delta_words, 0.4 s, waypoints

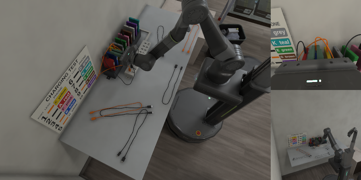R -133 797 668, -91 5 41, 41 0 91, 6. Base. Camera 991, 0 89 46, 100 0 0

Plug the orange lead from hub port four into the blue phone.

R down 9 close 6 B500500500
